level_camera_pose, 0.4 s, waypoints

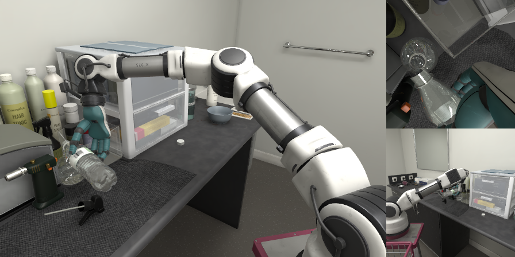R -284 359 564, -17 52 -84, 32 83 45, 48, tips 15 16 124, 20 78 125, 4 79 125, -13 76 121. Camera 479, 2 43 90, 100 -4 0
R429590391483552416532583545048t500500500i500500500m500500500r500500500

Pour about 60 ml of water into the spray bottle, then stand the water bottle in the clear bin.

R429590391483552416532583545034t503534491i500479496m500488497r501495499
